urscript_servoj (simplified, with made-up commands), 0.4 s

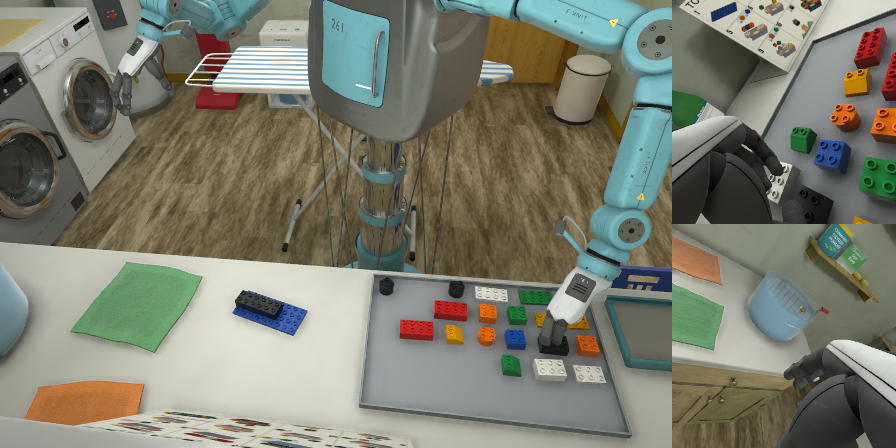R joints 30 45 -18 116 38 -89 30, 476 -308 283, 0 0 -100, 100 0 0, 96, tips 15 -12 123, 21 106 124, 4 106 125. L joints -66 78 10 80 27 10 56, 226 617 55, 0 0 -100, -99 -10 -1, 18, tips 17 -24 106, 17 -70 108, 6 -44 74. Torso joints 509. Base. Camera 823 729 794, -48 -56 -68, -73 68 -5
right: servoj([0.5168, 0.7877, -0.3129, 2.0210, 0.6695, -1.5511, 0.5276])
right: rq_move(0)
right: set_thumb([0.015, -0.012, 0.123])
right: set_index([0.021, 0.106, 0.124])
right: set_middle([0.004, 0.106, 0.125])
left: servoj([-1.1503, 1.3698, 0.1764, 1.4008, 0.4799, 0.1749, 0.9852])
left: rq_move(208)
left: set_thumb([0.017, -0.024, 0.106])
left: set_index([0.017, -0.070, 0.108])
left: set_middle([0.006, -0.044, 0.074])
set_torso([0.509])
set_base([0.000, 0.000, 0.0000])

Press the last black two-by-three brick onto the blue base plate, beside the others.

right: servoj([0.5202, 0.7876, -0.3130, 2.0215, 0.6708, -1.5547, 0.5278])
left: servoj([-1.1741, 1.3512, 0.2092, 1.3668, 0.3397, 0.1986, 1.1189])
left: rq_move(207)
set_torso([0.507])
set_base([0.000, 0.000, 0.0002])
